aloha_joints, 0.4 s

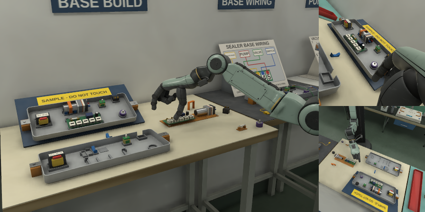R joints 0 13 105 13 -65 -9, 704 66 83, 28 13 -95, 94 16 30, 49, tips 19 10 148, 19 103 150, 8 53 89, -13 48 80. Torso joints 661. Base. Camera 140 917 439, 54 -78 -31, -82 -57 -2
[0.002, 0.225, 1.833, 0.221, -1.128, -0.151, 0.42, 0.019, 0.010, 0.148, 0.019, 0.103, 0.150, 0.008, 0.053, 0.089, -0.013, 0.048, 0.080, 0.661, 0.000, 0.000, 0.000]

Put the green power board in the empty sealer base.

[0.118, 0.210, 1.881, 0.098, -1.261, 0.238, 0.44, 0.019, 0.009, 0.148, 0.019, 0.103, 0.150, 0.008, 0.053, 0.089, -0.014, 0.048, 0.079, 0.661, 0.000, 0.000, 0.000]
